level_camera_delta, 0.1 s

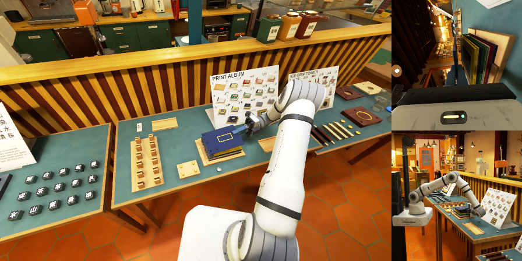R 196 587 491, -91 10 -41, 10 99 3, 4. Base. Head 9 49. Camera 667, 0 75 66, 100 0 0

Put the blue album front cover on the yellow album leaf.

R500503499500500500496
